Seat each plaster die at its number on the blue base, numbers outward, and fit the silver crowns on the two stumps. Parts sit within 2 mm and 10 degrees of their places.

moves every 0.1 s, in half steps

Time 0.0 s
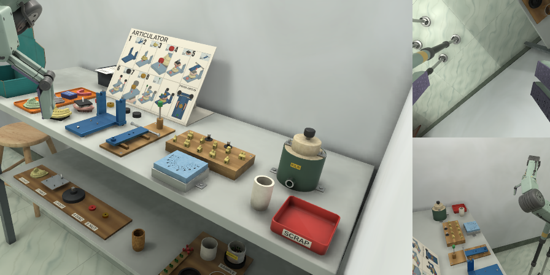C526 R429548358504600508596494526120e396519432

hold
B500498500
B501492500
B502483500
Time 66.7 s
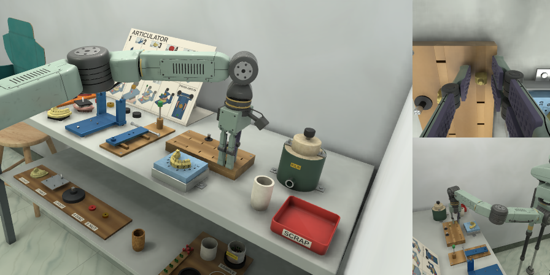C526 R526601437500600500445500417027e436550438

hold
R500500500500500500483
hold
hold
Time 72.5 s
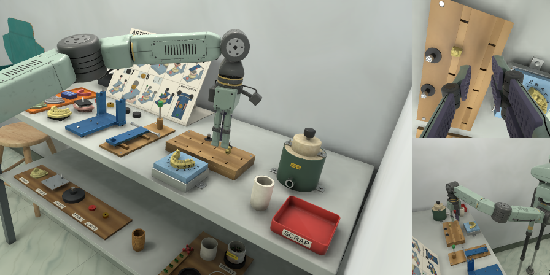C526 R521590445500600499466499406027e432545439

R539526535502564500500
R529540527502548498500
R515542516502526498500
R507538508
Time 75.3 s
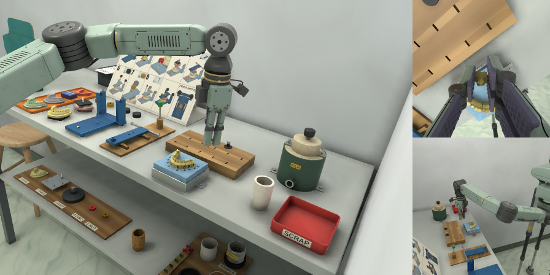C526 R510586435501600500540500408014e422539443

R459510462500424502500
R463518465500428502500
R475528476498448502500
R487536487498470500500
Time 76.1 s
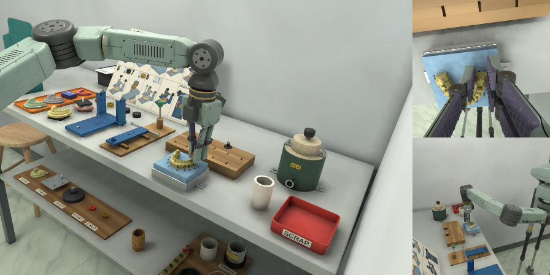C526 R503595429500600500576500435014e415539445

hold
hold
hold
R500502500498500498500
hold
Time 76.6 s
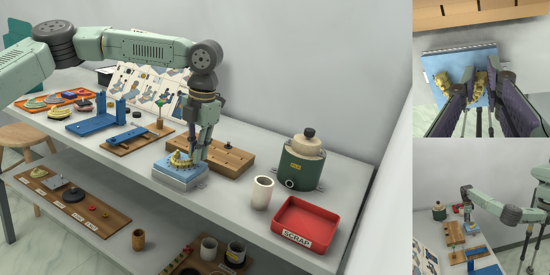C526 R503595429501600499576499435014e414539446

R500506500498500498500
R500508500
hold
hold
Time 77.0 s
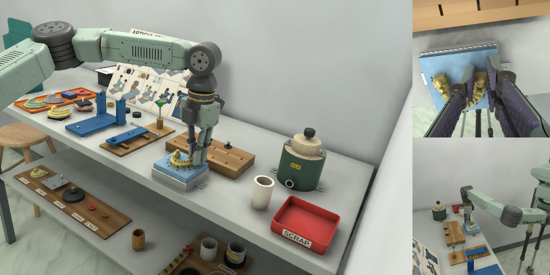C526 R503596429502600499576498435014e414540446

hold
R500506500
R500510500
R500512500
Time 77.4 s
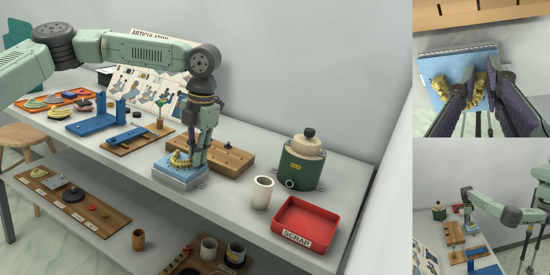C526 R503597429502600499576498435014e414540446

R500508500
hold
hold
R500502500500500500510
R500502500500500500506
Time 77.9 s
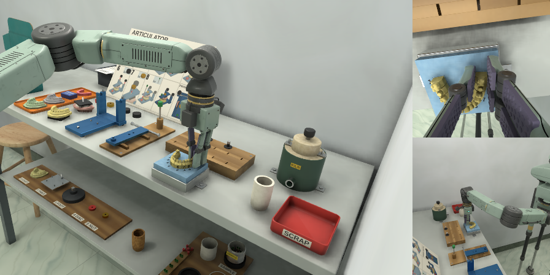C526 R503598429502600499576498435015e414541446

hold
hold
R500492500
R500476500
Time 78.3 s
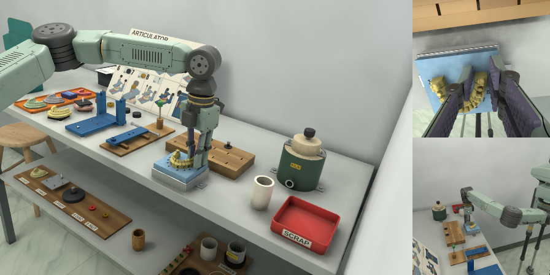C526 R503598429502600499576498435020e414541446

R503462503502498498500
R507462508503498497500
R519472527510492494500
R535480553519484486500
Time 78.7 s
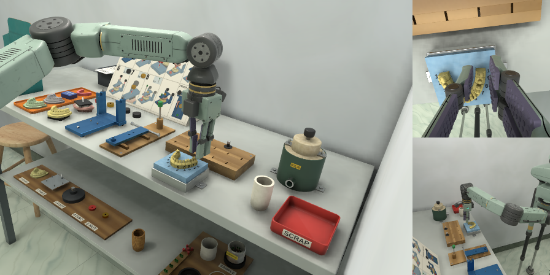C526 R505591431504600502578498437020e414537445

R553488573529476480500e513498495
R562496583535472479500e526512495
R566502590539470480500e535506489
R564504590539470482500e538498484
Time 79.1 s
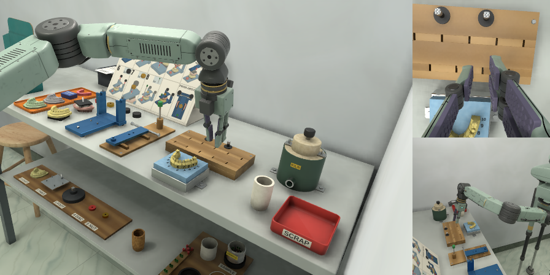C526 R515589445513597522587500450020e418537443

R558508582536474483500
R547522566532478486500
R530532541520486492500
R514532519511494496500
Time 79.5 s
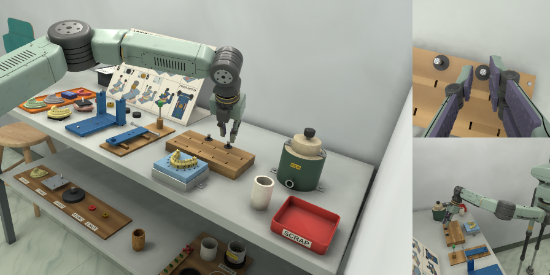C526 R526593460516587547594500467020e426538440

R505526507505498497500
R502518500
R500512500
hold
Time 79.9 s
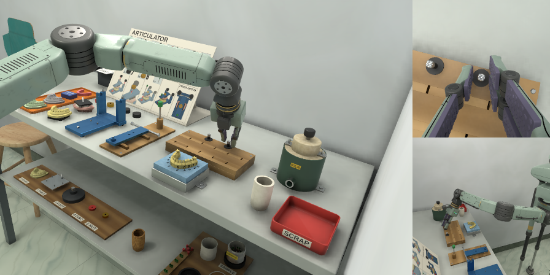C526 R527597461517586549595500467020e427540441

hold
hold
R500500500500500500487
hold
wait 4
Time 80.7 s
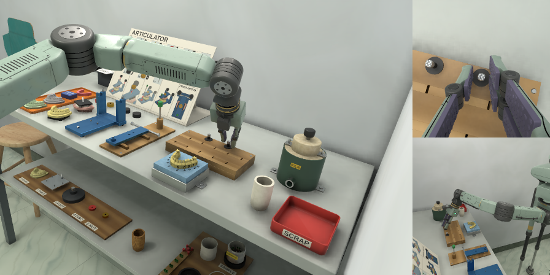C526 R527597461517586549595500467020e426540441

hold
hold
hold
hold
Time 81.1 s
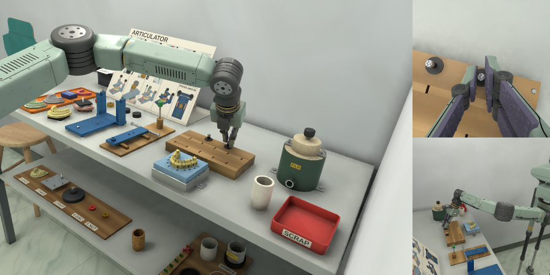C526 R527597461517586549595500467009e426540441

R500492500500500500497
R498476500
R492462490
R481454475
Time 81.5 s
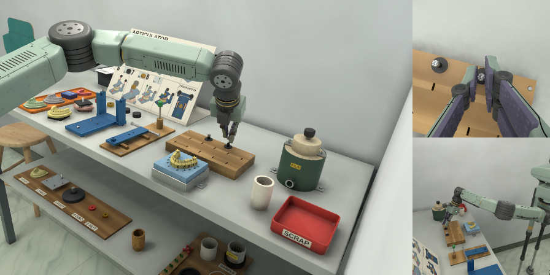C526 R526592460517586549595500467009e426538440

R467462454e476494509
R453476434e468500514
R443492422e467492511
R439496415e468482507
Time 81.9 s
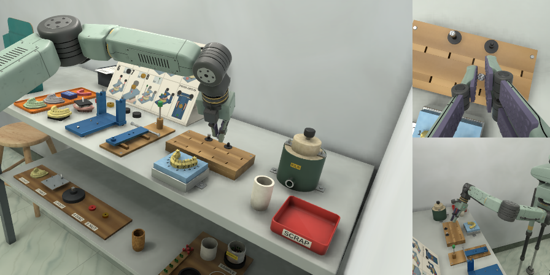C526 R516588447517585549594500467009e419536442

R437500412
R439502415
R445506424
R453510436
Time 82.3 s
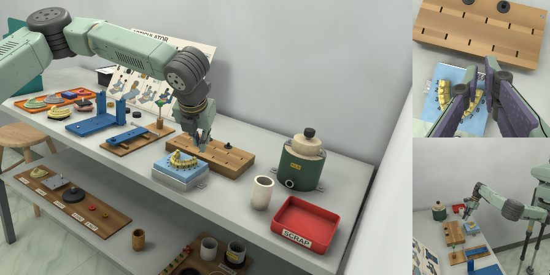C526 R504588430518585549594499467009e414532443

R467514454
R481518473
R492518488
R499516496
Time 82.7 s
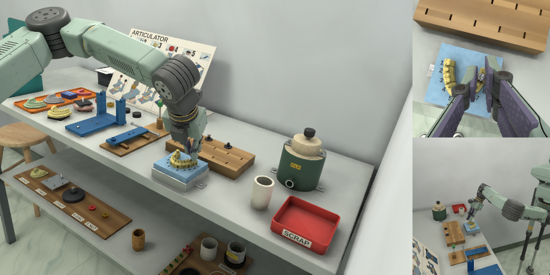C526 R500591425517585549595500467009e413532443

R500510498
hold
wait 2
R500502500
R500506500
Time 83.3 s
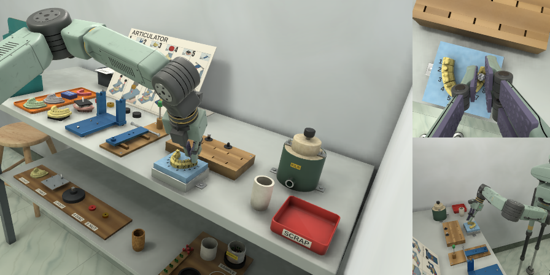C526 R500592425517586549595500467009e414533443

R500508500
R500510500
R500508500
R500506500
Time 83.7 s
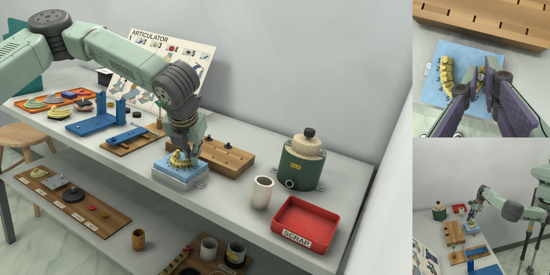C526 R500594425517586549595500467009e414534444

hold
R500502500
hold
hold
R500502500500500500511
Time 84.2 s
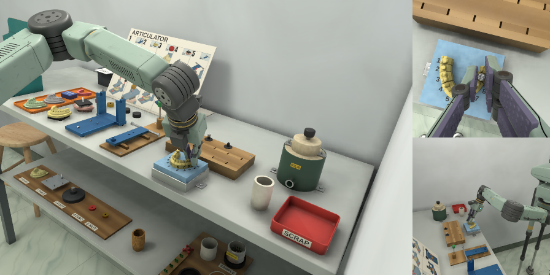C526 R500594425517586549595500467009e414534444

hold
hold
hold
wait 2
R500492500
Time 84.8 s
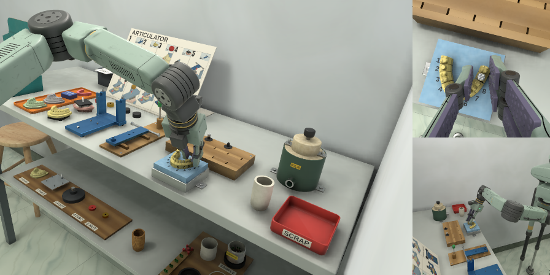C526 R500594425517586549595500467020e414534444

R500480500
R503474515500496500500
R510476539500490500500
R518484567502482500500
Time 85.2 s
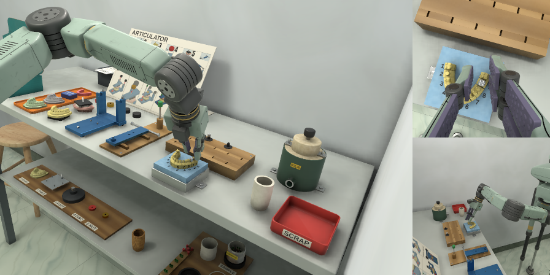C526 R501591427516586549595500469020e413532443

R523492589504474499500
R526498604506470499500
R528500606506468499500
R527500608506468499500
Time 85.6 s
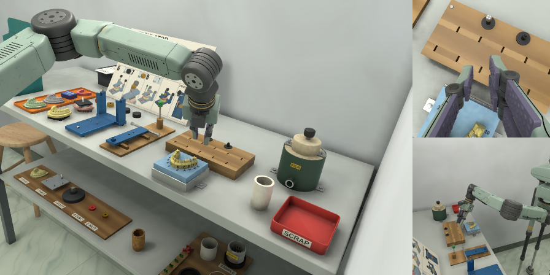C526 R506589448505584554599501490020e417533442

R528502606506470499500
R526512598504474499500
R520524576504478499500
R514532550504486499500
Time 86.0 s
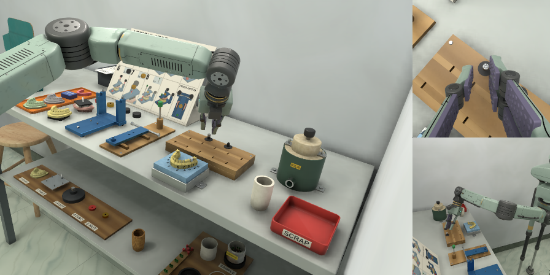C526 R511591467494583556600501509020e425538441

R507534524
R503526507
R500518500
R500512498
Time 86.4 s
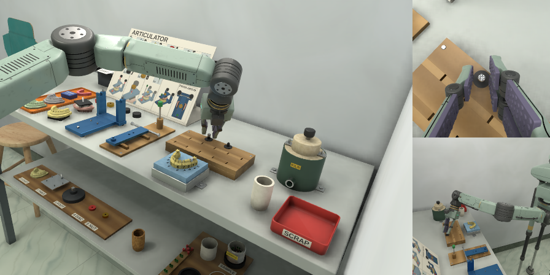C526 R512597471493582557599500512020e426541441

hold
hold
hold
R500500500500498500487
hold
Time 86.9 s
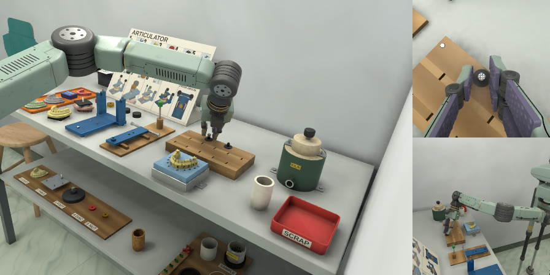C526 R512597470493582557599500512020e426541441

R500500500
hold
hold
hold
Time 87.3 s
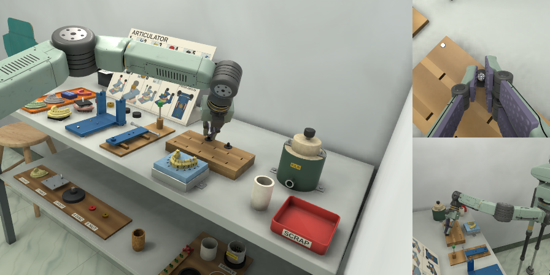C526 R512597470493582557599500512009e427541441

R500492500500500500497
R500476500
R494462489
R484456472
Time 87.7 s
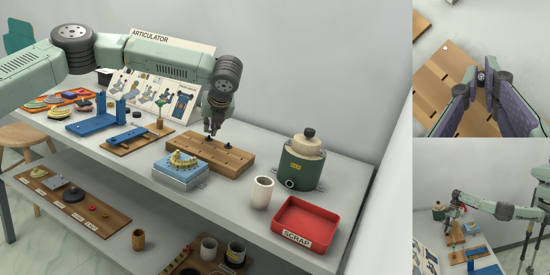C526 R512593470493582557599500512009e426539441

R472462451
R460476432
R451490414
R448498411
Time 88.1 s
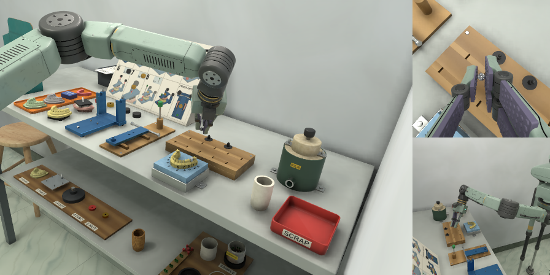C526 R504588457493582557599500512009e420533441

R448500411
R448502409
R453504416
R460508430
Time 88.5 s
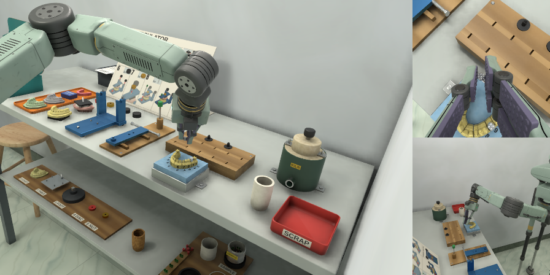C526 R494588439494582557599499512009e416530441

R471514453
R484518472
R494518489
R499516496
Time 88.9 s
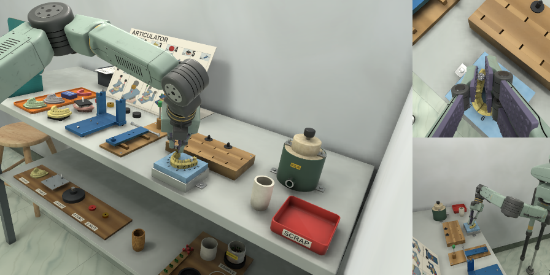C526 R490591432493582557599500512009e416530441

R498510498
hold
hold
hold
R502504500
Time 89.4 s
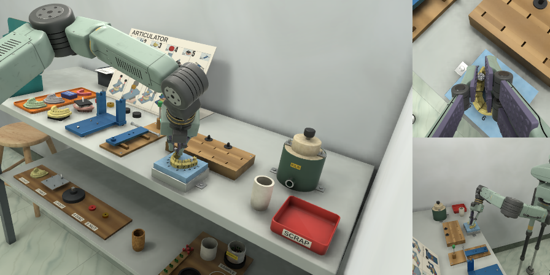C526 R490592432493582557599500512009e416530441

R502506502e502510502
R502508502
R502508500
R500508498
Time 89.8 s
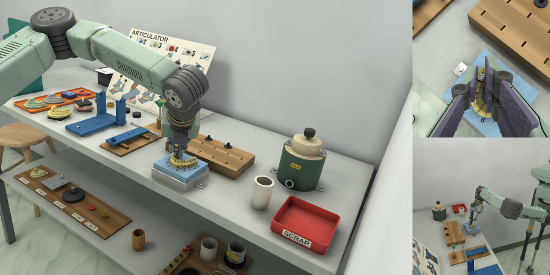C526 R490593432493582557599500512009e417532442

R500508498
hold
hold
R500502500500500500527
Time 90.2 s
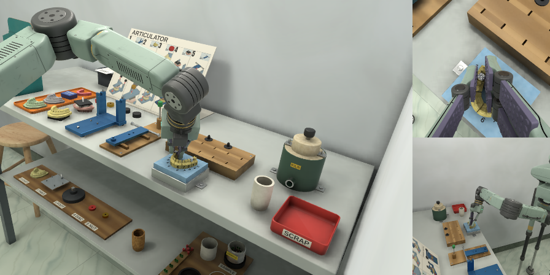C526 R490594432493582557599500512009e417532442

hold
hold
hold
hold
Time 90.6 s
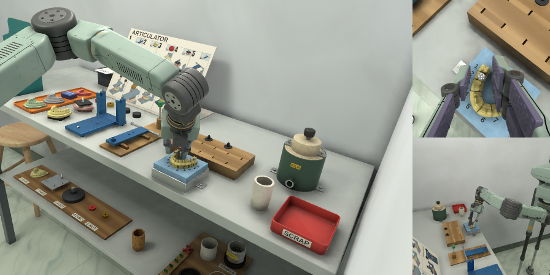C526 R490595432493582557599500512032e417532442

hold
R500496500
R500482500502504500500
R502464502506508501500
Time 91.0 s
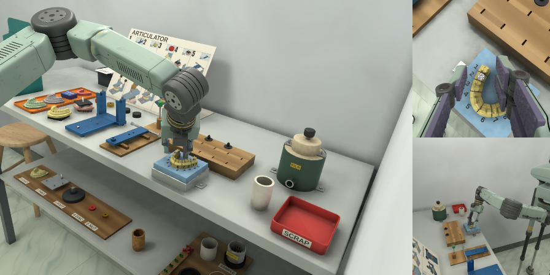C526 R490593432493582557599500512036e417532442

R507444506518524500500
R514434511531538499500e480460487
R521430515539548498500e476480499
R525440518538546496500e472494506
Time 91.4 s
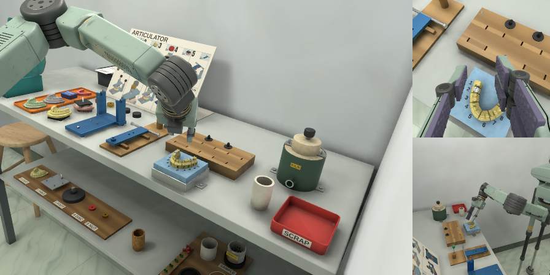C526 R493581434509570571599500488036e413525440

R527452518530538494500e475506511
R523464515519526496500e483514513
R514482509509512498500e494516511
R505494505504504499500
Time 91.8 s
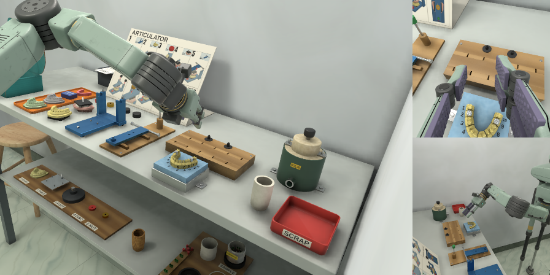C526 R497573436525558577595500469036e409527442

hold
hold
hold
hold
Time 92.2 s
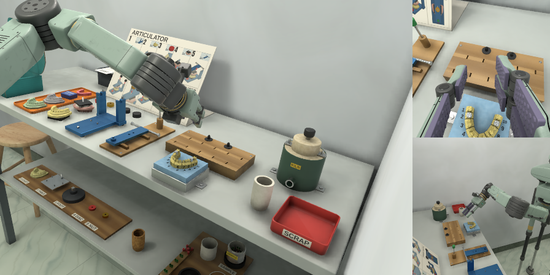C526 R497573437525557578595500469036e409527442

hold
hold
hold
hold
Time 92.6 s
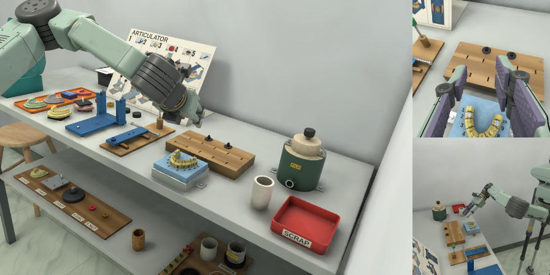C526 R497573437525557578595500469036e409527442

hold
hold
hold
hold
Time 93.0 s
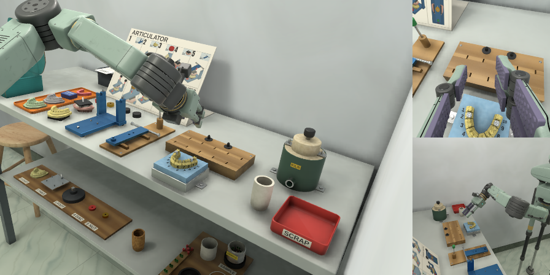C526 R497573437525557578595500469036e409527442

done
